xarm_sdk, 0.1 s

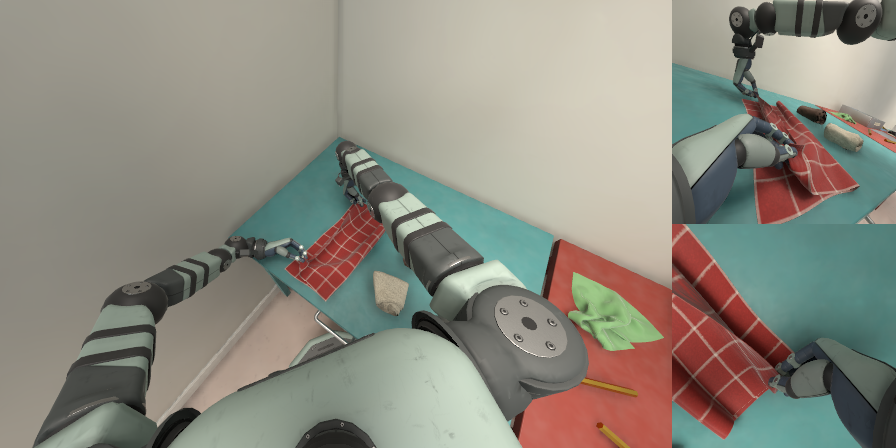R 554 -277 833, -70 -40 -59, 51 29 -81, 0, tips 14 35 104, 19 43 106, 3 41 105, -11 38 103. L 411 -15 842, -81 -52 -29, -52 85 -7, 0, tips 15 -43 104, 17 -55 105, 3 -42 107, -10 -43 102. Base. Head -20 58. Camera 121 -24 1492, 49 -18 -85, -34 -94 0
right.set_servo_cartesian([553.8, -276.9, 833.0, -126.0, -0.2, 119.5])
right.set_gripper_position(0)
right.move_thumb(13.8, 35.3, 104.5)
right.move_index(18.7, 42.6, 105.6)
right.move_middle(3.3, 40.5, 105.2)
right.move_ring(-10.6, 38.4, 102.6)
left.set_servo_cartesian([411.0, -15.5, 842.3, -165.5, -72.9, -162.6])
left.set_gripper_position(0)
left.move_thumb(15.4, -42.6, 103.7)
left.move_index(17.4, -54.6, 105.0)
left.move_middle(3.5, -42.3, 106.8)
left.move_ring(-10.4, -42.6, 101.6)
base.move(0.0, 0.0, 0.0)
head.move(-20.0, 58.0)

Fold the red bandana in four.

right.set_servo_cartesian([558.8, -274.3, 830.7, -128.8, 0.0, 119.5])
right.move_thumb(15.0, 53.3, 96.8)
right.move_index(16.2, 29.1, 99.5)
right.move_middle(3.8, 35.2, 102.8)
right.move_ring(-10.6, 39.0, 102.5)
left.set_servo_cartesian([416.6, -12.9, 840.2, -164.5, -72.5, -163.5])
left.set_gripper_position(2)
left.move_thumb(14.5, -55.0, 97.2)
left.move_index(17.5, -47.2, 103.2)
left.move_middle(4.1, -34.3, 102.8)
base.move(0.0, -0.1, 0.0)
head.move(-20.1, 58.0)
